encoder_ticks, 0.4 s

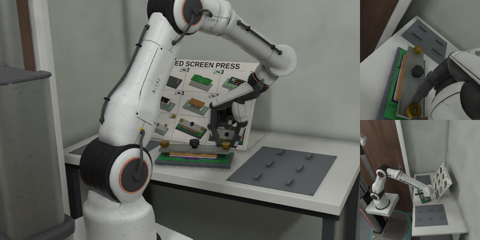R joints 3 25 93 10 95 -150, 569 107 66, -1 6 -100, -25 97 6, 9, tips 15 44 177, 28 87 178, 9 63 98, -14 58 88, -31 57 79. Torso joints 433. Base. Camera -498 -710 519, 70 66 -27, 68 -73 -3
2085,2332,3103,2163,3133,341,9,15,44,177,28,87,178,9,63,98,-14,58,88,-31,57,79,433,0,0,2048

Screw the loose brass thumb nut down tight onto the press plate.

2085,2330,3105,2163,3134,341,14,22,39,177,22,91,178,9,63,98,-14,58,89,-30,57,79,433,0,0,2048
